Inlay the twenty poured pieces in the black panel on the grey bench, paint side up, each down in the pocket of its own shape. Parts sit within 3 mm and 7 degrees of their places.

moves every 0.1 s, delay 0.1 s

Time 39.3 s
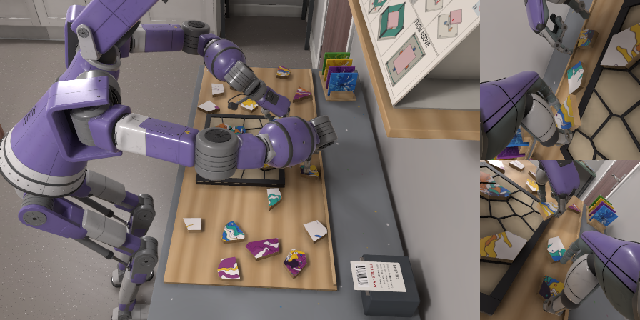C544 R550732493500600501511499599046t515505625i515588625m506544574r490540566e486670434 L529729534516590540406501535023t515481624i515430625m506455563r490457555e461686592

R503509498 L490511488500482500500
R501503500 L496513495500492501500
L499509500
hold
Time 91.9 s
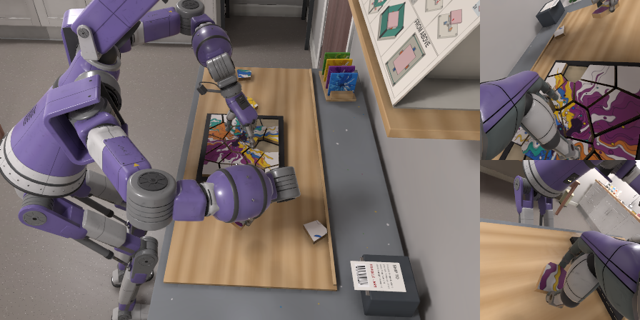C544 R500728445495600505439493579029t515516624i515576625m506545563r490543556e456666397 L500729524495600505426493567061t515505624i515401625m506457572r490459565e452673609

R511501555504536501500 L508500565498504498500m500500501
R511501554504536500500 L508501563499504498500m500500501e463500530
R512501554504536500500t500512498 L508500564499504498500e464499526
R511501552503534499500 L507501562499504498500e467501521
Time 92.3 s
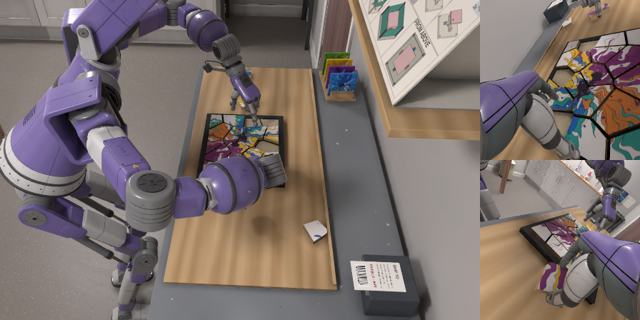C544 R505728468498599511487488598029t515516624i515576625m506545563r490543556e456666397 L503729551498600502430497571061t515505624i515401625m506457574r490460566e435673622

R510503548503531499500 L507505558498504499500e472504516
R508504542504527498500 L506509551499503499500
R505508526503517498500 L504514531500502499500
R501509511 L502515513
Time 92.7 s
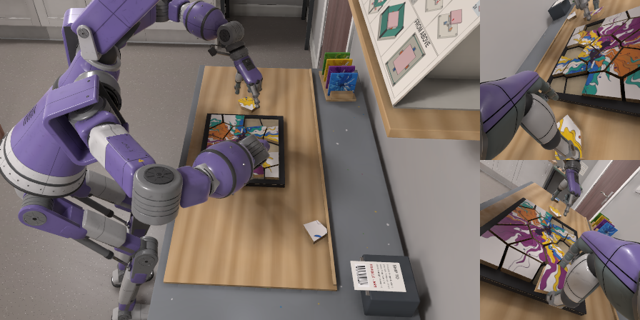C544 R509730485503599514524486596029t515516624i515576625m506545563r490543556e460664399 L505731572499600500433500574061t515505624i515401625m506457574r490460566e427675627

R500508502501502499500 L501510502500501500500
hold
L500500500
hold
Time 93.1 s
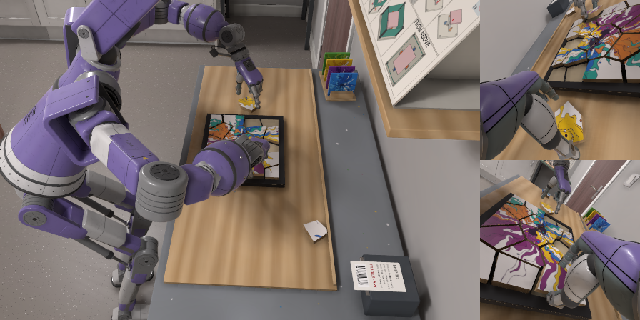C544 R509732488505599516530483594029t515516624i515576625m506545563r490543556e461664400 L506735575500600500434500575061t515505624i515401625m506457574r490460566e426677627

L500501500t500496500i500503500
R500502500 L500505500t500491500i500508500
R500505500 L500510500t500489500i500511500
R500506500 L500511500t500495501i500504501m500500499
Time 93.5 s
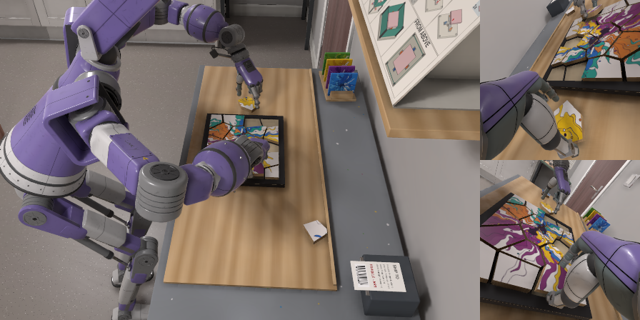C544 R509733488505599516530483594029t515516624i515576625m506545563r490543556e461664400 L506737575500600500434500575052t515499624i515407626m506457574r490460566e426677627

R501505500 L500509500t500499500i500500499m499500500
R500504500 L500505500i500499500m500500501
R500503500 L500502500t500495500i500504500m500500499
R500502500 Lt500499500i500502500m501500500
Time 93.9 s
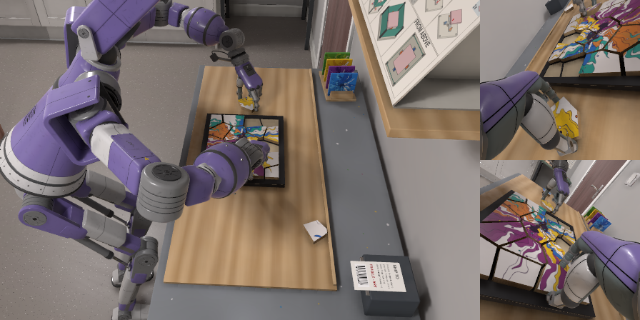C544 R509735488505599516530483594029t515516624i515576625m506545563r490543556e462665401 L506740575500600500434500575047t516495625i515410626m506457574r490460566e427679627

Lt500499500
Lt500495500i501505500m500500499r500500499
Lt500490500i501510500m500500497r500500497
Rt500509499i501491499 L500499500t500489500i500511500
R500501500t500503500i500497500 L500495500t500488500i500512500m500500497r500500497
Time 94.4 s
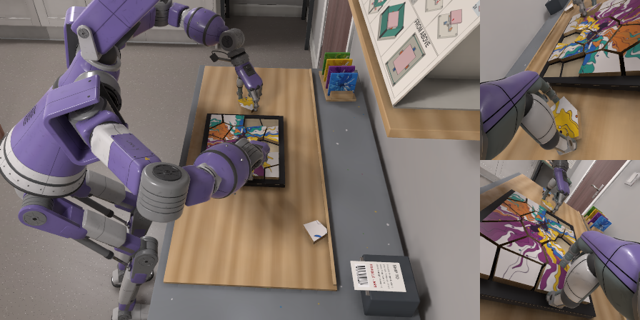C544 R509735488505599516530484594029t515517624i515576625m506545563r490543556e462665401 L506740575500600500434500575044t515493625i515413625m506457571r490460563e427679627

R500502500t500499500i500501500 L500490499m500500497r500500497
Rt500498500i500501500 L501482496500499500500t501488500m500500497
R500501500t500498500i500501500 L503476490500497500500m500500497r500500497
R500495499t500497500i500501500 L507476476501492501500e514485494
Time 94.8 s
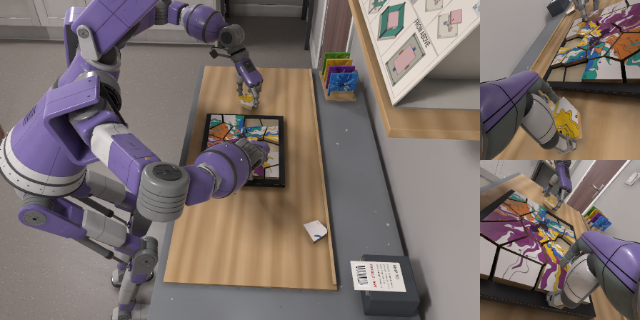C544 R509735488505599515530484594031t515516624i514579626m506545563r490543556e462665401 L506733573500600500433500574044t515493625i515413625m507456568r490460560e427676627

R503488496500499499500t500493500i500505500m500499502r500499501 L510484462502488502500m500500497r500499497
R514485482498493496500t500490500i500509500m500499505r500498505 L512491454502486502500
R525488466495486493500t500492500m500500506r500497506 L512497451501485502500m500500497r500499498
R533494455494481490500m500500506r500498506 L513500450501485502500
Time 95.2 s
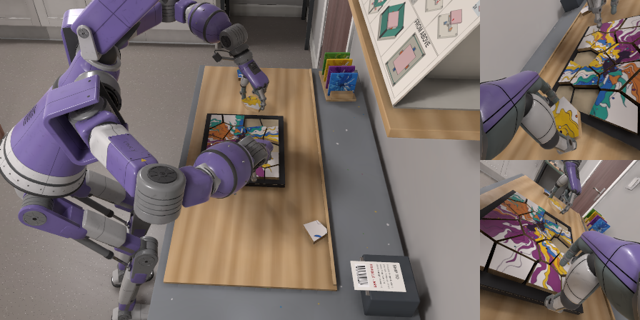C544 R513730483508599514523485596042t515508624i514585626m506544566r490542559e460665400 L510728558497600502422497562044t515493625i515413625m507456565r490459557e435672622

R537498451494479488500t500499500m500500505r500499505 L513500451501485501500m500499498r500499499
R538500448495478487500m500499505e507504505 L513499451501485502500e536495465
R538500448496478487500r500500502e511503508 L513499452501485502500e534494462
R539500447496478486500r500500501e515504512 L513500451501485502500r499499499e534497456
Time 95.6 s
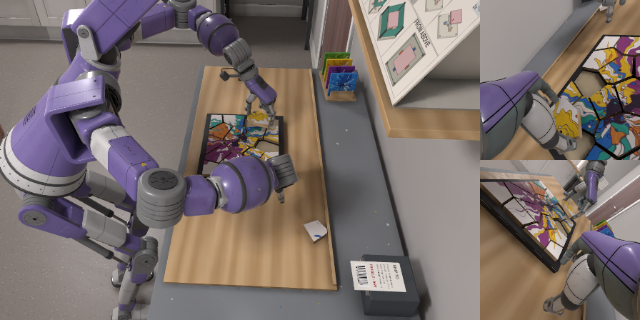C544 R531729459523597511487491599045t515505624i514588626m506544573r490540565e462668401 L517728535493600503409493541044t515493625i515413625m507455563r490458556e454671605

R538503448497479486500e520507517 L511502453501485502500e530500455
R535505452498481487500e524509522 L510503461500488501500e523501461
R531509458499483488500e528514528 L508505469500491501500
R521513473499489492500e520518524 L505507482500494501500
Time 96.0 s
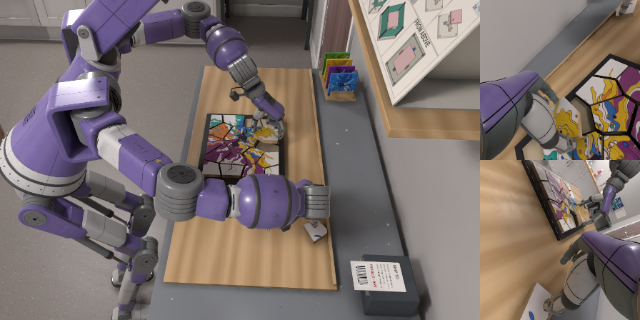C544 R545730441535592518462497592045t515506624i514588626m506544574r490540566e469671406 L521729520490600503404490526044t515493625i515413625m507455563r489457555e463671592

R510517487499495496500e512515515 L502509492
R503513496 L499507499
L499502500
R500501499
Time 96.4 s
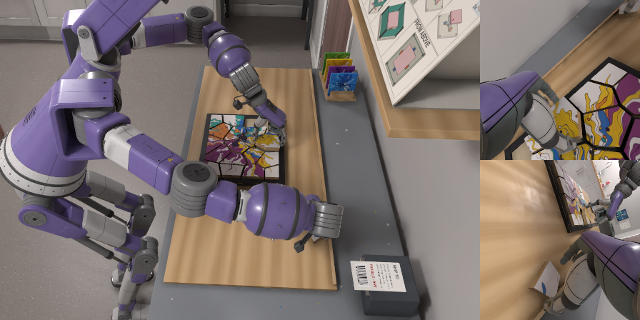C544 R549735436538590520455499589045t515506624i514588626m506544574r490540566e475677414 L521732516489599502403489522044t515493625i515413625m507455563r489457555e466672586

hold
hold
hold
R500506500t500505500i500497500 L500502501
R500511500t500510500i500491500 L499505501500501499500
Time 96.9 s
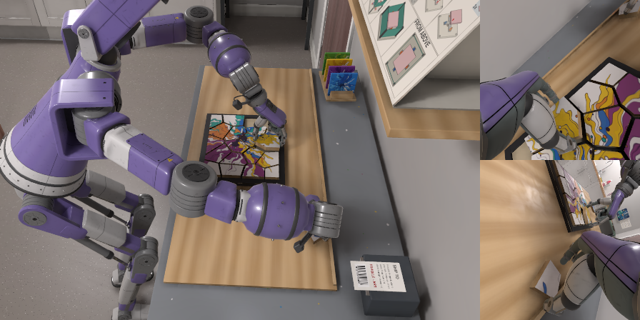C544 R549736436539590520455500589045t515506624i514588626m506544574r490540566e474677414 L521732516490599502403489522044t515493625i515413625m507455563r489457555e466672587

R500511501t501503500i501498500 L500506501
R500508501t501507500i501493500m500500498r500501498 L500505500
Rt500502500i500498500m500500501r500500501 L500504500
R500502500t500503500i500496500m500500501r500500501 L500503500
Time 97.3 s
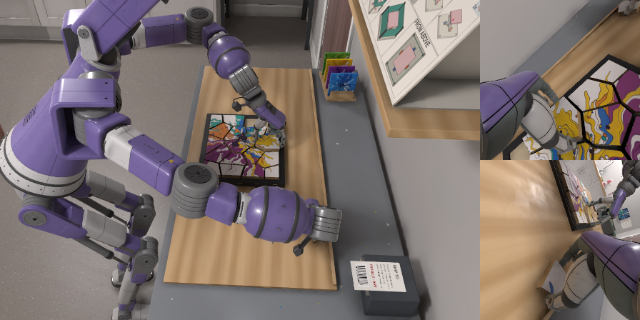C544 R549740436539590520455500589036t515512624i515582626m506544574r490540565e475679414 L521734517490600502403490523044t515493625i515413625m507455563r489457555e465674587

Rt500501500m500500501r500500501 L500502500
Rt501505499i501493499m500500498r500500498
Rt501510499i501489499m500500497r500500497
Rm500500497r500500497
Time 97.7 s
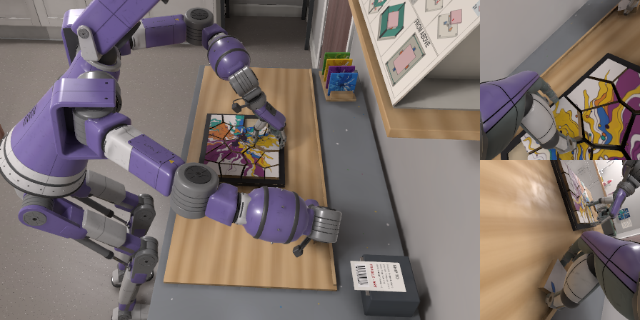C544 R549740436539590520455500589032t515514624i515579625m506544573r490540565e475679415 L521735517491600502403490523044t515493625i515413625m507455563r489457555e465674587

R500499500t500512499i501488499m500500497r500500497 Lt500491500i501509500
R500494500t500513499m500500497r500500497 L500501500t500497500i500503500
R500487501m500500497r500500497 Lt500501500i500499500
R498477509500504500500i501488498m500500497r500500497 Lt500501500i500499500
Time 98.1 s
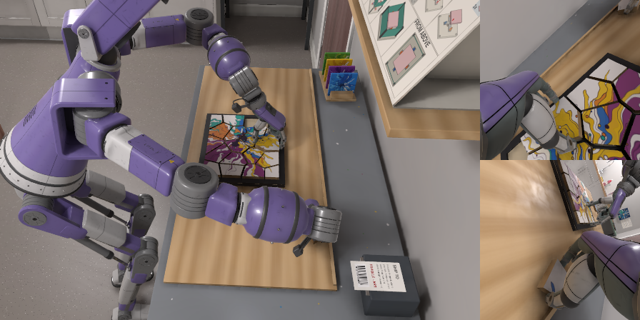C544 R549739436539590520455500589031t515515624i515579626m506544569r490540561e475678414 L521735516491600502403490523045t515494625i515412625m507455563r489457555e465674587

R495472520500510500500 L499499500t500502500i500498500
R492478534500518500500m500500497r500501497 L499494501t500502500i500498500
R490488546500523500500 L500487502t500504500i500497500
R488495553500526500500m500500497 L498486516500499500500i500497500m500501504r500501504
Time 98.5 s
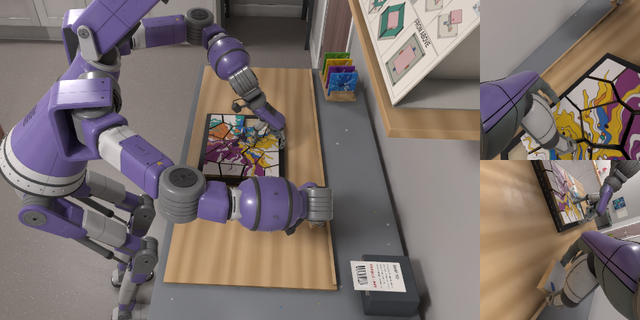C544 R547729446541590512472501596031t515515624i515578625m506544566r490541558e466672404 L521734517490600502403490523048t515496625i515410625m507455563r489457555e465673587

R488498557500528500500r500501499 L494488535500498499500t500503500m500500506r500501505
R488499554501526499500e500485500 L492492547500497499500m500500506r500500506e478493540
R490499547501522499500m500501499r500501499e507482507 L492497546499497499500i500499500m500500506r501501506e477495537
R491500541501520500500e512485511 L493500543500497499500m500501505e476498534
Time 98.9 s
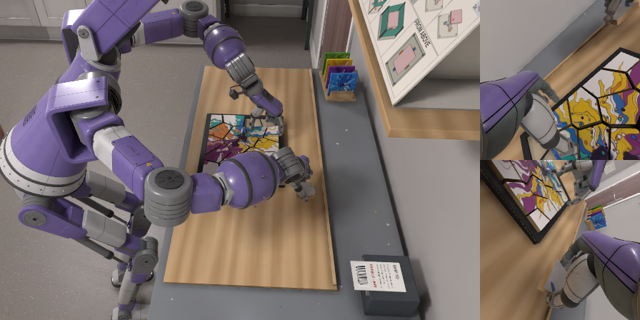C544 R542728467543590495509501600031t515515624i515578625m506544564r490542556e465667403 L519729531492600502402492520053t515499625i515407625m507456569r489458561e457671601

R491501540501520501500e516494514 L493501543500498499500t500501500m500501504r501502504e476500530
R491500541501520500500e517504518 L493500544500498499500r500501502e473499531
R492500542501521499500e521513523 L492500546500497499500e471499530
R492500547500525499500e528514533 L491500552500497499500e467500530
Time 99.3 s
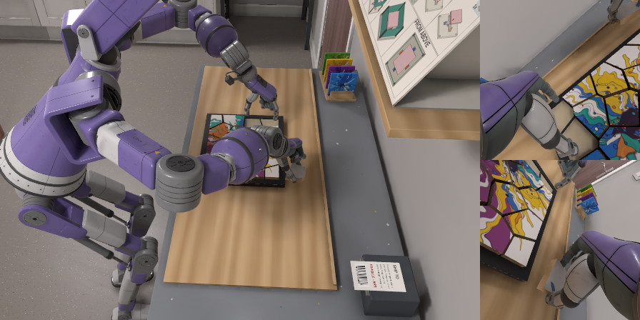C544 R538729482540590485533501594032t515515624i515578625m506545563r490542556e470666408 L516729547494600501402493517053t515500625i515407625m506457574r490460566e449671611

R491499553500528500500e535510548 L490500559500497499500e460500531
R490499558501530499500e537507561 L489500564500496499500e456500529
R490499561501531499500e534505573 L489500566500496499500e455500527
R490500558500530499500e527505580 L489501564500497499500e458500521
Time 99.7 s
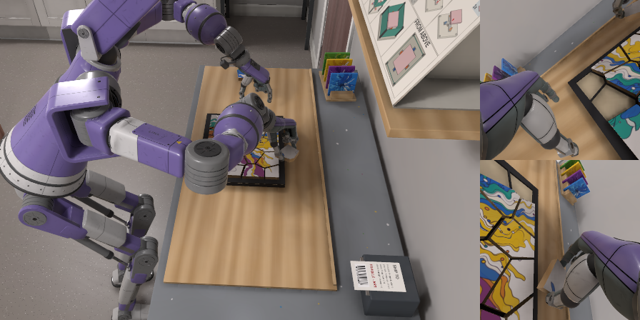C544 R534729503532590471567500574032t515515624i515578625m506545563r490542556e483670427 L512729571496600501401496512053t515500625i515407625m506457574r490460566e433671624

R489500560500530500500e519506587 L489500566500496498500e458500518
R489500558500530500500e508506587 L489499564500496498500
R489501558500530500500e498507589 L489500564500496498500
R490503555500528499500 L489503563500496499500
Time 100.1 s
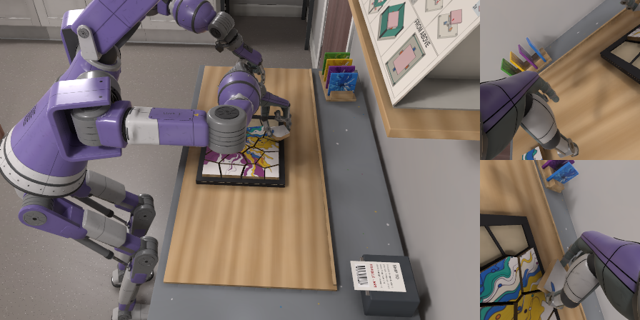C544 R529729527517590460592500539032t515515624i515578625m506545563r490542556e491673462 L507729598498600500400498507053t515500625i515407625m506457574r490460566e416671631

R491506547499523499500 L490508556500497499500
R494509531500515499500 L494511538500498499500
R497512514500507499500 L497515518
R500510502 L499512505
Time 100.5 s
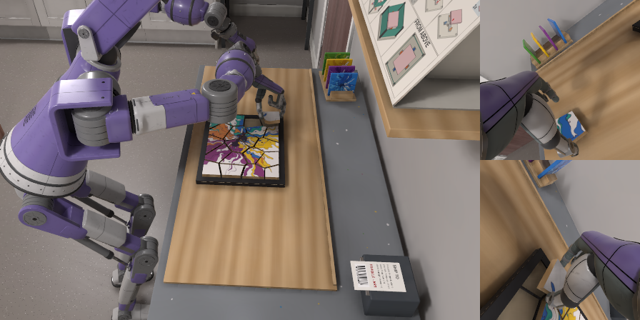C544 R524731547503590457600499506032t515515624i515578625m506545563r490542556e485677492 L503732621500600499400500502053t515500625i515407625m506457574r490460566e406672633

R500505500
L500501500
hold
Li500501500
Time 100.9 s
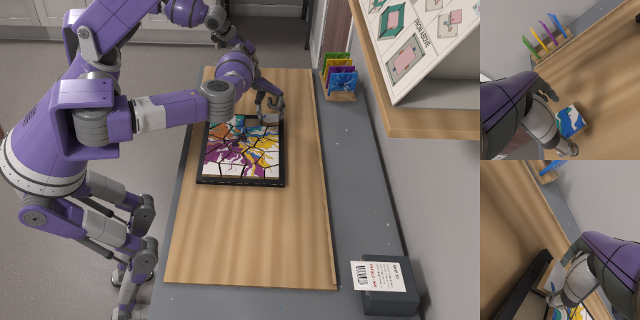C544 R524734548503590456600499504032t515515624i515578625m506545563r490542556e484679494 L502735623500600500400500502053t515500625i515407625m506457574r490460566e406673633

R500501499500501500500 L500502500t500495500i500506500
R500503500 L500505500t500490500i500512500
R500505501500501500500 L500507500t500490500i500512500
R500505501 L500507500t500490500i500510500
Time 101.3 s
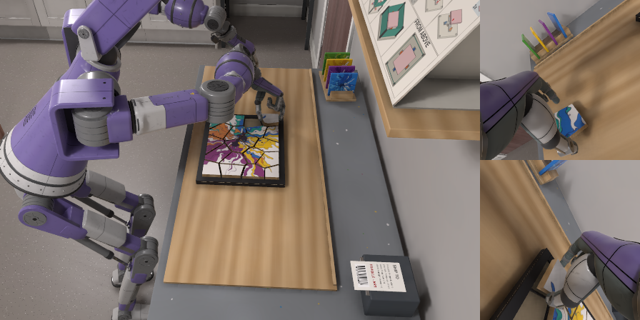C544 R524734547503590456600499503032t515515624i515578625m506545563r490542556e484679494 L502736622500600500400500502046t515496625i515413625m506457574r490460566e406673633

R500505500 L500507500t500492500i500505500
R500504499 L500507500t500499500i501503500
R500503500 L501505500t500495499i501508499m500500498r500500498
R500501500 Lt500491499i501512499m500500497r500500497
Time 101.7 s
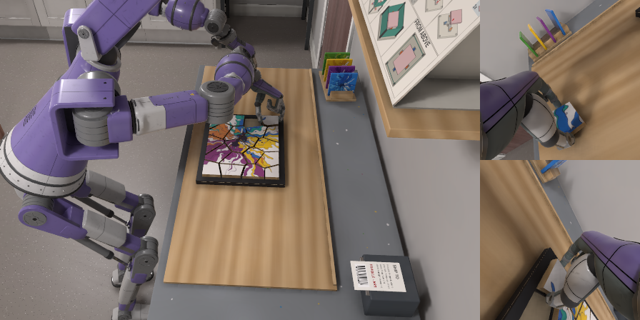C544 R524736548502590456600499503032t515515624i515578625m506545563r490542556e484680494 L502739622500600500400500502033t515487625i515421626m506457574r490460566e406674633

L500501500m500500497
Lt501488498i501512498m500500497r500500497
Lt501489499i501511498m500500497r500500497
Lt501492499i501509499m500500497
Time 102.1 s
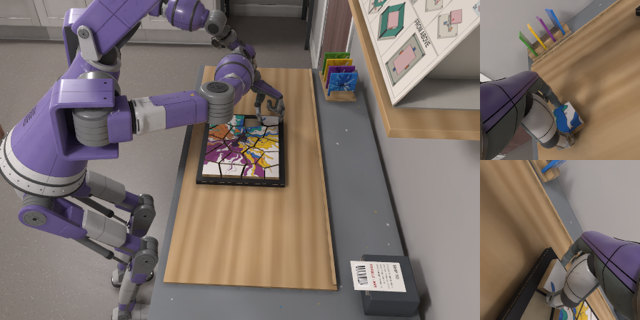C544 R524736548502590456600499503032t515515624i515578625m506545563r490542556e484680494 L502740622500600500400500502031t515486624i515424625m507457570r490460563e406674633

Rt501508499i501492499 Lt501490499i501510499m500500497r500500497
R500501500t500502500i500498500 Lt501488499i501511498m500500497
Rt500499500i500501500 L500499500i501512498m500500497r500499497
Rt500499500i500501500 L500494500m500500497
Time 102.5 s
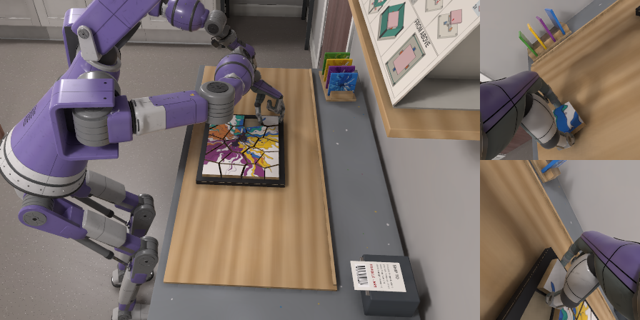C544 R524736548502590456600499503032t515514624i515579625m506545563r490542556e484680494 L502740622500600500400500502031t515487624i515424625m507457566r490460559e406674633

R500499500t500498500i500502500 L500487499500498500500t501487499m500499498
R500492500t500498500i500503500 L501478494500496500500r500499499
R499484494501500501500t500495500i500505500m500499503r500499502 L502475485500491501500m500499499e502490500
R496478477503498501500t500496500m500500506r500499505 L503480469500481502500
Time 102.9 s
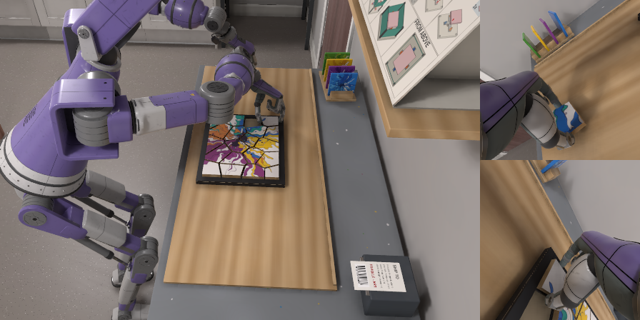C544 R524735548503590456600499503036t515512625i515581625m506545563r490542556e484680494 L502735622500600500400500499031t515486624i515425625m507456564r490459557e406673633

R493477460506495500500m500500506r500497506 L504487455500473502500m500499499r500499499
R491479446508494501500m500500506r500498506 L505493449500469502500
R489482439509493502500m500499505r500499505 L505497448499467502500
R488484436509493502500m500499504r500501504 L505500449499467502500e552498480
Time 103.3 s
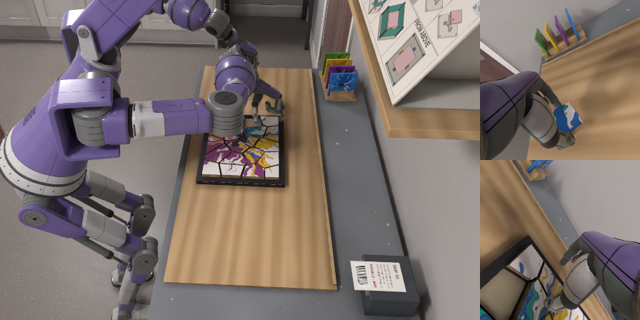C544 R521725530505594465599499510041t515508625i515585625m506544571r490539563e491675464 L504728602497600499408497460032t515486625i515425625m506455563r490457556e420671630

R488485436508493502500t500501500m500500503 L505500448499467502500e556497473
R488486436508493502500 L505499449498468502500e556499467
R488486436509492503500 L504500448498468502500e555502460
R488486435509492503500 L504501448498467503500e552505455
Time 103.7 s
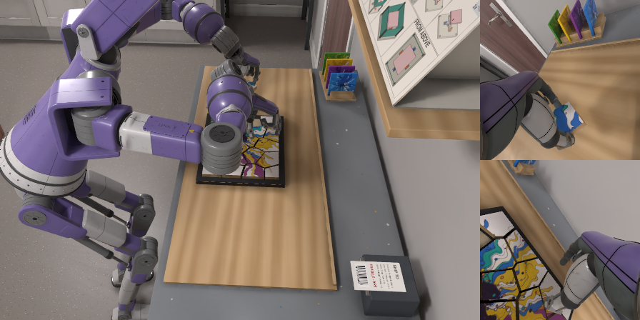C544 R516719504506597478598499521041t515508625i515585625m506544574r490541566e484674429 L506729581496600494437493423032t515486625i515425625m506455562r490457556e443671617

R488483435508493503500 L504500447497467502500e547498452
R488486436508493504500 L503502449497468502500e540489451
R489485438508493504500 L503500452498469501500e535482448
R490486442508493503500 L503502457498473500500e527483452
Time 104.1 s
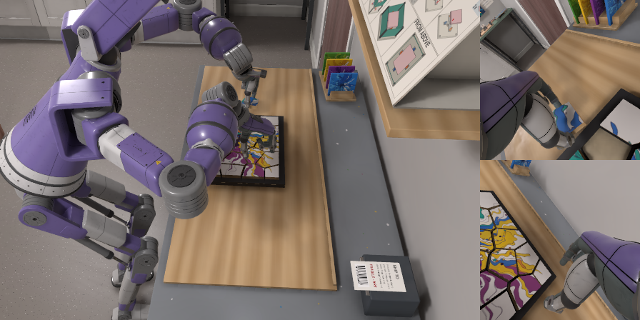C544 R512713478503600491595500532041t515509625i515585625m506544574r490541566e460671399 L508729559497599489479488403032t515486625i515425625m506455562r490457556e461667596

R491488449507494503500 L503505467498478500500e518486462
R494492463505496502500 L502508482499488500500e510494477
R497495479503498501500 L501509495500496500500e503498492
R499498492 L500507500
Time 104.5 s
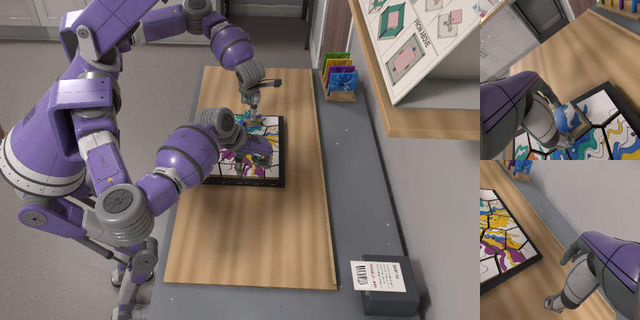C544 R508709460501600499592499539041t515509625i515585625m506544574r490541566e443670389 L509730547500599487504487401032t515486625i515425625m506455562r490457556e466664586

hold
L500500500
hold
hold
L501503501499501500500
